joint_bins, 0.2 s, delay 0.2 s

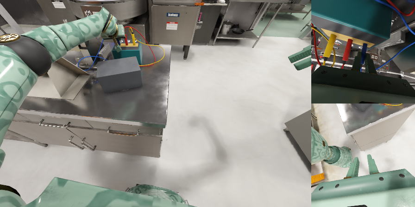R joints 119 67 -84 90 -88 110 -88, 502 -313 265, 7 59 -80, 99 -12 0, 26. L joints 103 29 -93 50 -143 57 -142, 820 340 152, 77 23 -60, -29 96 -1, 13. Torso joints 250. Base. Camera 178 12 427, 60 10 -79, 16 -99 0

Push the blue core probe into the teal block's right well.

128 128 128 128 128 128 128 59 130 131 127 134 127 132 129 59 128 128 128 128
